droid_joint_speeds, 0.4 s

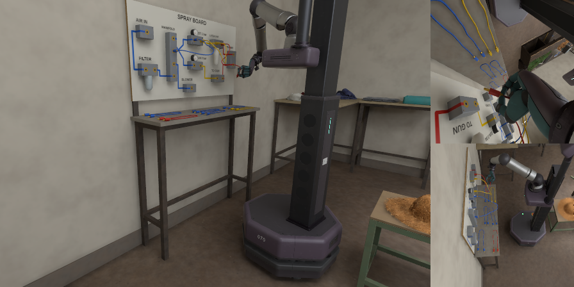R joints 13 64 -34 81 69 97 83, 548 -109 1016, 58 79 -21, -66 29 -69, 0, tips 18 36 106, 19 53 107, 7 45 63, -10 42 56, -22 42 51. Torso joints 811. Base. Camera -670 1207 996, 71 -66 -25, -67 -74 2

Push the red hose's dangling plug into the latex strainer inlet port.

[0.01, -0.17, -0.11, -0.12, -0.17, -0.05, -0.47, 1.00, 0.000, 0.000, 0.000, 0.000, 0.000, 0.000, 0.000, 0.000, 0.000, 0.000, 0.000, 0.000, 0.000, 0.000, 0.000, 0.001, 0.000, 0.000, 0.000]
